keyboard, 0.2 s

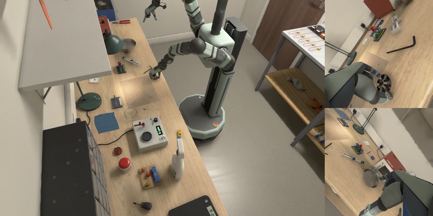R -81 878 1564, 0 100 0, -95 0 -32, 61, tips 13 -11 103, 13 89 104, 5 37 62, -9 34 55. L -36 1096 1150, 1 100 0, 99 -1 10, 29, tips 13 -10 105, 13 -64 105, 5 -38 53, -9 -36 47. Base. Camera 1115, 2 79 62, 100 -2 0

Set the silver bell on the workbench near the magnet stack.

R> x1 L> f2 x15
